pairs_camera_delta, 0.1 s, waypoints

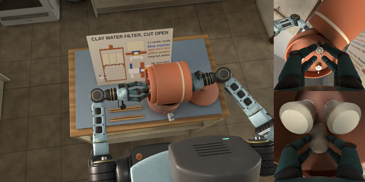R 175 -20 968, -96 22 18, -13 -90 41, 35, tips 18 -26 130, 19 25 130, -19 24 130, -19 -24 130. L 40 -3 959, 99 -12 7, -13 -51 85, 11, tips 19 14 132, 19 -13 131, -19 -14 131, -19 14 131. Base. Camera 1941, 0 -32 -95

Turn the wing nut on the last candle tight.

R: position x=+0 y=+0 z=-1 rotation rx=-0.1 ry=-0.1 rz=+0.1 grip=-14 thumb thumb_x=-1 thumb_y=+24 thumb_z=-9 index index_x=+6 index_y=-36 index_z=-18 middle middle_x=+6 middle_y=-34 middle_z=-16 ring ring_x=+6 ring_y=+34 ring_z=-17 | L: position x=-6 y=+0 z=-1 rotation rx=-13.5 ry=+1.6 rz=-0.7 grip=+1 thumb thumb_x=+0 thumb_y=+2 thumb_z=+0 index index_x=+0 index_y=-1 index_z=+0 middle middle_x=+0 middle_y=-1 middle_z=+0 ring ring_x=+0 ring_y=-1 ring_z=-1 | base forward=+0 left=+0 turn_left=+0.0
